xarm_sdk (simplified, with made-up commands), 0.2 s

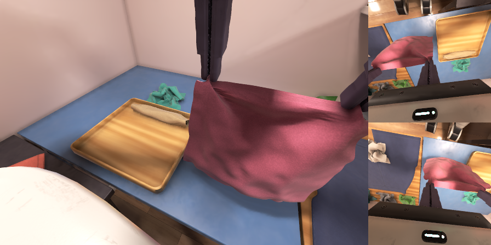R 383 -51 299, 27 3 -96, -13 99 0, 2. L 361 132 298, 26 3 -96, -12 99 0, 2. Base. Head 32 42. Camera 141 44 398, 63 39 -67, 53 -85 0
right.set_servo_cartesian([383.1, -51.4, 299.1, -179.9, 15.6, -172.7])
right.set_gripper_position(17)
left.set_servo_cartesian([361.2, 131.6, 298.1, -180.0, 15.3, -173.2])
left.set_gripper_position(16)
base.move(0.0, 0.0, 0.0)
head.move(32.0, 42.0)

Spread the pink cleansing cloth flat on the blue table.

right.set_servo_cartesian([382.4, -51.9, 298.4, -179.8, 15.2, -172.7])
right.set_gripper_position(24)
left.set_servo_cartesian([360.3, 131.6, 298.1, -180.1, 15.0, -173.2])
left.set_gripper_position(24)
head.move(32.1, 42.0)
